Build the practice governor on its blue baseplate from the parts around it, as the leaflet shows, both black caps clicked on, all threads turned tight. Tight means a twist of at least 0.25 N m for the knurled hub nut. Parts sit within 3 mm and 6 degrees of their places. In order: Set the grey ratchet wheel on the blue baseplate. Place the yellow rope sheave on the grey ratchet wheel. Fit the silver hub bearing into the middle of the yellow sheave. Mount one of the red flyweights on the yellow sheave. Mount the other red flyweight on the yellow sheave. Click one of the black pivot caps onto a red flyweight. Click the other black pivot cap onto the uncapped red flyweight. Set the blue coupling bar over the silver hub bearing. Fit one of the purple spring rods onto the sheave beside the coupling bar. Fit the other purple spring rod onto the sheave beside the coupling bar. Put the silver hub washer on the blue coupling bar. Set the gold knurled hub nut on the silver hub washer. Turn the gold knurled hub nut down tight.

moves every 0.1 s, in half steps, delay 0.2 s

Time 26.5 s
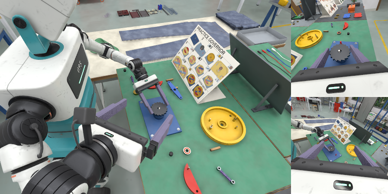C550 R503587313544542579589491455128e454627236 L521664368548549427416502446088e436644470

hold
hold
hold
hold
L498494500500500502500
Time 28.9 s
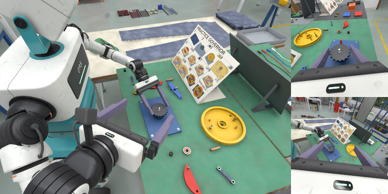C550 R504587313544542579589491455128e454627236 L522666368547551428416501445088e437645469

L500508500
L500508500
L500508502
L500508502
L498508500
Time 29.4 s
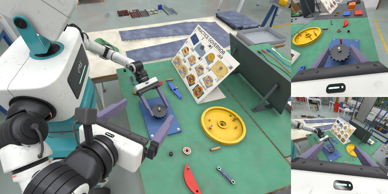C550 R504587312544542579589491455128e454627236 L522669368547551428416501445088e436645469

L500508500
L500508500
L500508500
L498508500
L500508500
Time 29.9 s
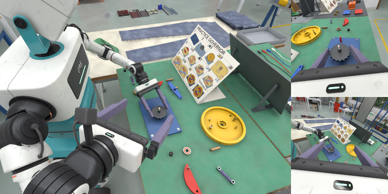C550 R504587313544542579589491455128e454627236 L522672368547551428416501445088e435646468

L500508500
L500506500
hold
hold
L500502500500500500510
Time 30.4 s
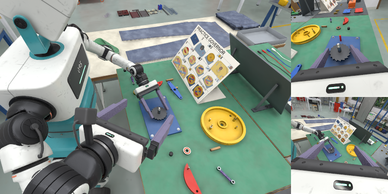C550 R504587313544542579589491455128e454627236 L522674368547551428416501445088e435646468

L500502498500500500509
hold
hold
L500500500
hold
hold
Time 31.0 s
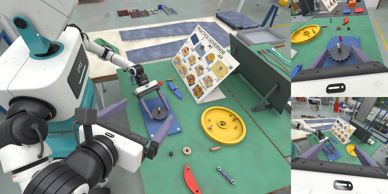C550 R504587313544542579589491455128e454627236 L522674368547551428416501445097e435646468

hold
L500490500
L500474498500500500474
L500454498500498500500
L506444499500496500500
L529452497502484502500
L556468491504472503500
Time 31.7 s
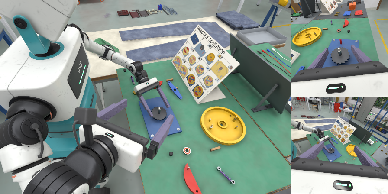C550 R504587312544542579589491455128e454627236 L522665368549551429417501444095e437646468

L583480489504470503500
L599488488502472502500
L603492486502476502500
L602496486502478502500
L602498486502478502500
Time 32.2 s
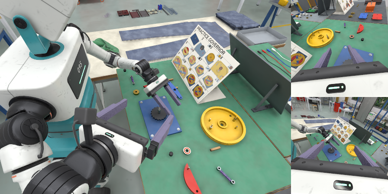C550 R504587313544542579589491455128e454627236 L545660365563554444433500425071e452651451

L602500486504480501500
L602502486502480500500
L602504486502480502500
L602508486502480502500
L602510486502478500500
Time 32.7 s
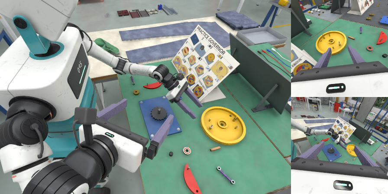C550 R504587313544542579589491455128e454627236 L573660361571557458449500414071e469646432

L599514488502476502500e554446432
L593516489502474502500e557430438
L574520492502474502500e544434442
L549522496502476502500e532444452
L527516498502482500500e517462470
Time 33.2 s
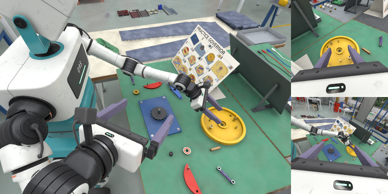C550 R504587312544542579589491455128e454627236 L598664357577559475470500405071e483631414

L512510504500490500500e510480487
L502508502500496500500e504492499
hold
L500500500
L500500500500500500500
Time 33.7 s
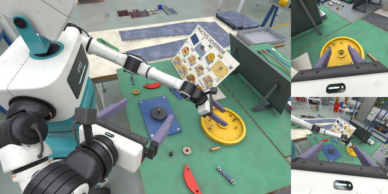C550 R504587313544542579589491455128e454627236 L602666357578560483479500402071e486625410

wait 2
L503508496
L507516495
L511528494e505482481
L513536494e506476473
L509534497e506482473
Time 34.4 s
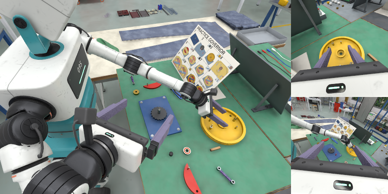C550 R504587312544542579589491455128e454627236 L603669357578560483478500402071e487623407

L504530499500500502460e500486478
L502518500500500500460e501492484
L500512500500500500460e499496492
Le501498496
L500502500500500500460
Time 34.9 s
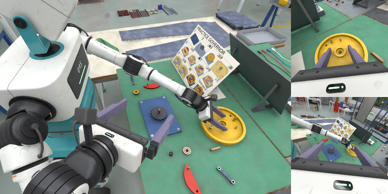C550 R504587312544542579589491455128e454627236 L605676356578560483479500402060e487619401

L500502500500500500490
L500502500500500500490
L500502500500500500490
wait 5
L502490500500502500500
L500480498500506500500
L496464497500514498500e512494553
L490452496498524498500e513492571
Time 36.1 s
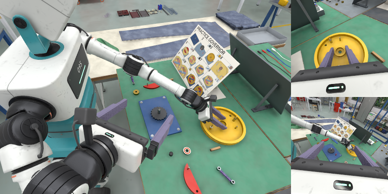C550 R504587312544542579589492455128e454627236 L605676356577561481477500403048e487620404

L480450501500532500500e507496582
L469444501498536498500
L459446504498536498500
L450450506498536498500
L442456507500536498500
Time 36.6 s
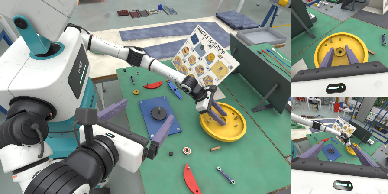C550 R504587312544542579589492455128e454627236 L599665356570560462453500412048e489619426

L434460508500536498500
L428464509498538500500
L423468510498538500500
L419472511498536498500
L415474513498536498500
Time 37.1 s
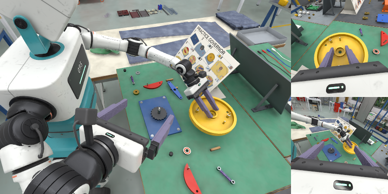C550 R504587312544542579589492455128e454627236 L581656358553561440425500434048e484618445

L413478512498536500500
L413482512498536500500
L413484512498536500500
L413486514500536500500
L415490513500538498500
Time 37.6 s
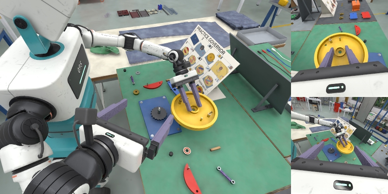C550 R504587312544542579589492455128e454627236 L557652362530560426407500463048e476620458

L417494513498538500500
L421496512498536500500
L427498513498536500500
L434502510498536500500
L442504509498536500500
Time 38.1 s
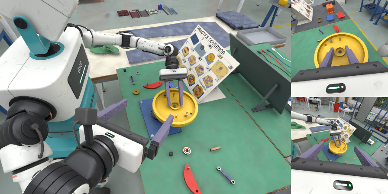C550 R504587313544542579589492455128e454627236 L534651366502560420400500497048e472621463

L450506508500536500500
L458508507500536500500
L469508505500534500500
L479510505500530500500
L489508502500520500500
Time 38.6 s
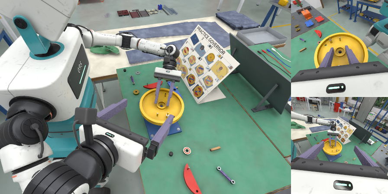C550 R504587313544542579589491455128e454627236 L520654368475560424405500532048e475622459

L496504501498512500500
L500504500
L502506500
hold
hold
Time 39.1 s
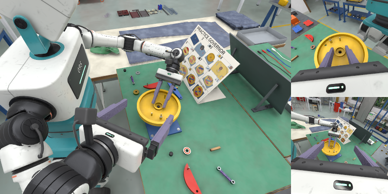C550 R504587313544542579589491455128e454627236 L518656368464560428411501545048e477622455

hold
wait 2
L500498502500502502500
L502498502
L504498501500502500500
L504498503
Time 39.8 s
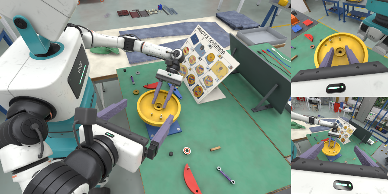C550 R504587312544542579589491455128e454627236 L518657369463560429411500546048e478622454

L504500503500502500500
L504500503
L502500502
L500504502
L500508500
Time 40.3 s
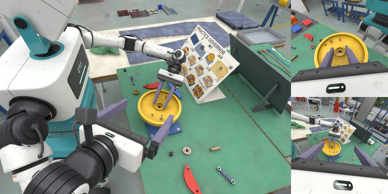C550 R504587312544542579589491455128e454627236 L519657369462560429412500547048e479621453

L500510500
L500510500
L500508500
L500508500
L500508500
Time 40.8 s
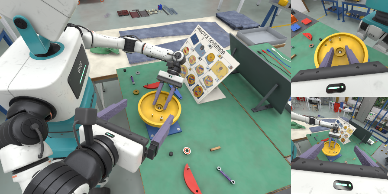C550 R504587313544542579589491455128e454627236 L519660369462560429412500547048e478622452

L500508500
L500508500
L500508500
L500508500
L500508500
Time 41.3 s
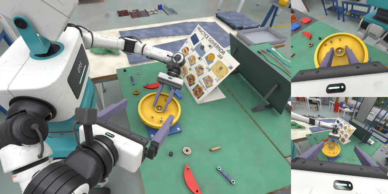C550 R504587313544542579589491455128e454627236 L519663369462560429412500547048e478624452

L500508502
L500508502
L500510500
L500510500
L500508500
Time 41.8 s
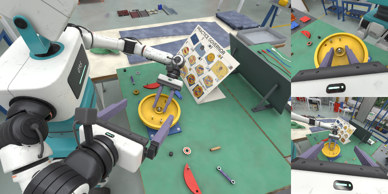C550 R504587313544542579589491455128e454627236 L519666369462560429412500547048e478625451

L500508500
L500508502
L500504502
L500500500
hold
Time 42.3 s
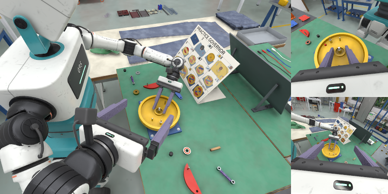C550 R504587313544542579589491455128e454627236 L519669369462560429412500547048e478626451

hold
L500502500500500500511
L500500500
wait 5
R506510501500500500460 L500488500
R516524503500502502460 L500470502
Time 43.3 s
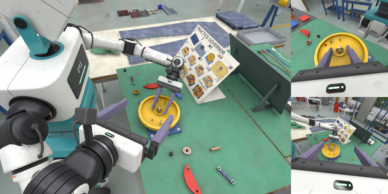C550 R504587313544542579589491455128e454627236 L519669369463560429412500547059e478626451

R528546504498504502460 L499450504500494500500
R538564506498504502460 L499436508500486500500
R547578510497506504460 L500434528500476500500
R555586511497506504476 L500436553500468500500
R555590511495506503500 L498446577500466502500
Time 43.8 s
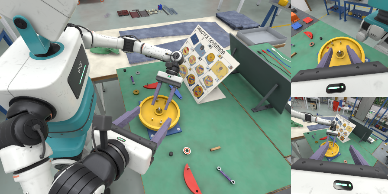C550 R511599314545543578588492453069e450636240 L519657371468560427408500540059e474622459

R555592509495508503500 L498456591500466502500
R555592509497510504500e481536529 L496466599500468500500
R555592509497508506500e487534532 L496474603500472500500
R555592509495508505500 L497480605500474502500
R555594509495510505500 L497486607500474502500
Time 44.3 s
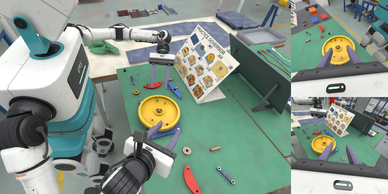C550 R527626317548548573585495447056e445647248 L518644397495561421400500506059e454615481

R555592509497510506500 L495492607500472500500
R553592509497510506500 L497494607500472500500
R552594506495510505500e503522533 L497498609500472500500
R550592506495512505500 L497502607500470500500
R541582507495512507500 L498506601500466500500
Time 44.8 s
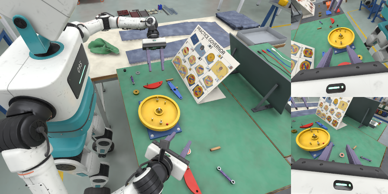C550 R542652320551553568581497441056e444653256 L517641427517561423402500479059e432604492

R532570505495512507500 L498510589502464502500
R522548503497512506500 L498512564502468502500
R512530500497508504500 L498512540500474500500
R504514499498504502500 L499510520500482500500
L499508506502488500500
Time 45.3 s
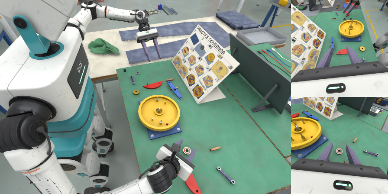C550 R550668321554558561575500434056e445656261 L517643447537561431412500452059e416589495

L500504500
hold
hold
R500500500
hold
hold
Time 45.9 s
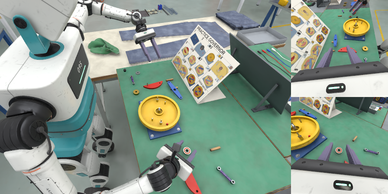C550 R550669321555558560574499433056e445656262 L516645449542562434416500446059e414587495

R504506503
R505514505
R509522508502500502500
R509530508
R506528503
R502524500500502500460
R502516502500502500460e494508511
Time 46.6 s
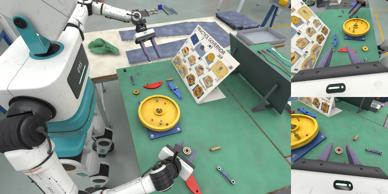C550 R552675322554558561574501433056e446657264 L517645449542562434416500446059e414587495

R502510502500500500460
hold
R500502498500500500462
hold
hold
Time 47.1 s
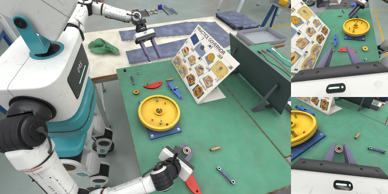C550 R552678323554558560574501433033e445658265 L516645449542562434416500446059e414587495

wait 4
R500488500
R498472502500498500500
R494446511500494500500
R488428522500492500500
R475424543500490500500
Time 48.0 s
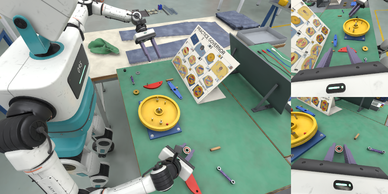C550 R552674323554559561575501433033e447656264 L517645449542562434416500446059e414587495

R462430563500488500500e522498514
R453442576502488500500
R448454585502490500500
R445468588500490500500
R443476590500490500500
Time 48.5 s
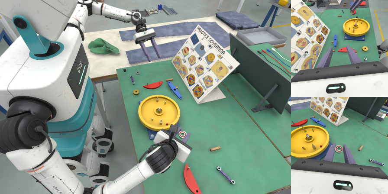C550 R543656338548559565580501441033e453656267 L517645449542562434416500446059e414587495

R443488592502488500500e505514543
R443498592502488500500e500516549
R446508584500488500500e497514542
R454516574500488500500e495512534
R468522550500488500500e491508519
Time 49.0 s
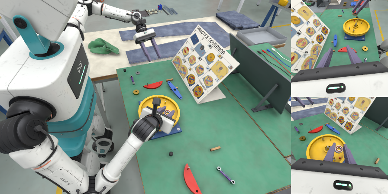C550 R527652363541558570586501449033e454659278 L517645449542562434416500446059e414587495

R484522526500490500500
R494516509
R498512502
hold
hold
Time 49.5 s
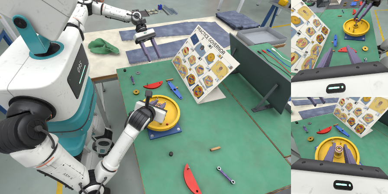C550 R521657373536559573590501456033e452660281 L517645449542562434416500446059e415587495

hold
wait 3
R502502500
R504506501
R502508500502500500500
R500510500
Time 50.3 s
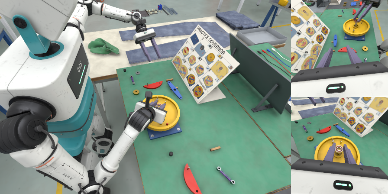C550 R521658372536559573590501456033e452660281 L517645449542562434416500446059e415587495

R500510500
R500510500
R500512500
R500512500
R500510500
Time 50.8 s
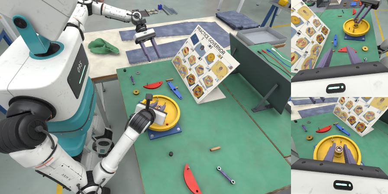C550 R521661372536558573590501456033e450661280 L517645449542562434416500446059e415587495

R498510500
R498510500
R498510500
R498510500
R498510500
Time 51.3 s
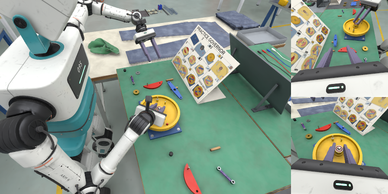C550 R521664372536558573589501455033e448662279 L517645449542562434416500446059e415587495

R498510500
R498512500
R498512500
R498508500
hold
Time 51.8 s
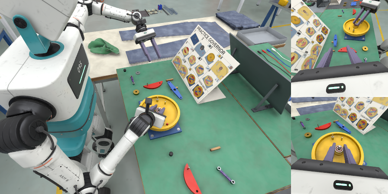C550 R521667372536558573590501455033e447662279 L517645449542562434416500446059e415587495

hold
R500500500500500500511
hold
hold
hold
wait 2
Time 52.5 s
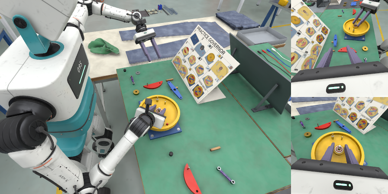C550 R521667372536558573590501455044e446662279 L517645449542562434416500446059e414587495

hold
R500488500 L495506493500504500471
R500474500 L489514482500508500500
R501454496500504500500 L481528467500514502500
R502436488500508500500e522496512 L475540455500518502500
R508432463500514500500 L468550444502524500500
R512438435498518500500 L465556438502530500500
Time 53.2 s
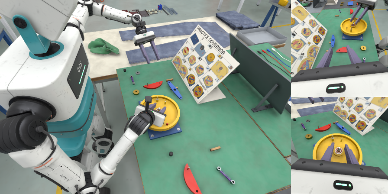C550 R521660372538558572589501453044e450661280 L513649443537562431412499453042e416590495

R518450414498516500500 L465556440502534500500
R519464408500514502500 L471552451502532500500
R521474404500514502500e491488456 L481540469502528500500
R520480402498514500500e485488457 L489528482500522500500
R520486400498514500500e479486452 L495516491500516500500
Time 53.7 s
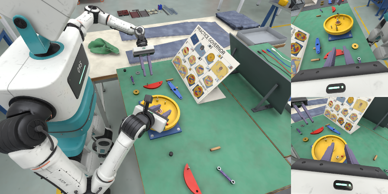C550 R525645351548558566581501441044e452658270 L505664428516563424402500480030e424602494

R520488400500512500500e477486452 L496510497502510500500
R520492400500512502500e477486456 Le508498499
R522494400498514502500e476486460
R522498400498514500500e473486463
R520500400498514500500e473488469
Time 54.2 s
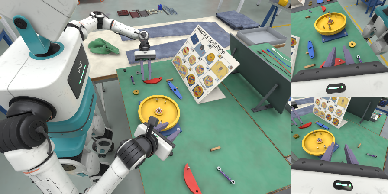C550 R531642323555559559573501431044e445654258 L504667427507564423400500490030e427605493

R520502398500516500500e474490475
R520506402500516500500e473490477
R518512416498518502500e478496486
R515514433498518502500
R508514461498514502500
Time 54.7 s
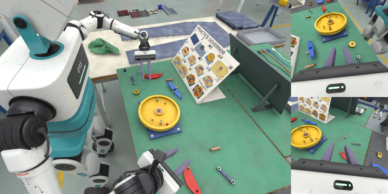C550 R537643294563560549561501421044e438651251 L504667427508564423400500490030e427605493

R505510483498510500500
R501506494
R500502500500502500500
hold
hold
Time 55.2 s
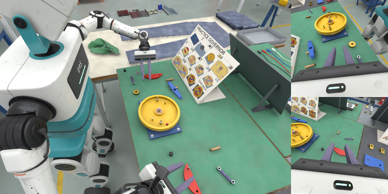C550 R538645288567560544555500416044e435652251 L504667427508564423400500490030e427605493

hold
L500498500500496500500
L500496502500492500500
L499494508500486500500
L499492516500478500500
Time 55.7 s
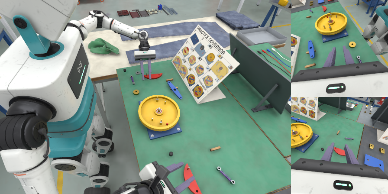C550 R538645289567560543554500416044e436652251 L504667427510564424401500487030e426604493

L500490528500472500500
L498492538498468500500
L497494546498466500500
L498496552500466500500
L497500554500466500500
